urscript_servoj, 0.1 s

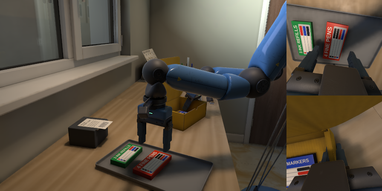R joints -32 12 82 -17 -74 42, 540 -1 25, 44 -6 -89, -14 -99 -1, 14. L joints 43 22 82 0 -104 -134, 438 548 85, 0 0 -100, -100 2 0, 77. Torso joints 663. Base. Camera 139 1096 414, 51 -82 -27, -85 -53 1
servoj([-0.5613, 0.2013, 1.4392, -0.3021, -1.2881, 0.7390]) # right
rq_move(218) # right
servoj([0.7491, 0.3900, 1.4309, 0.0035, -1.8222, -2.3436]) # left
rq_move(45) # left
set_torso([0.663])
set_base([0.000, 0.000, 0.0000])

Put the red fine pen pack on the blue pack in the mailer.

servoj([-0.5696, 0.1925, 1.4242, -0.3277, -1.2536, 0.7624]) # right
rq_move(229) # right
servoj([0.7459, 0.3869, 1.3490, -0.0034, -1.7378, -2.3375]) # left
set_base([0.000, 0.000, -0.0002])
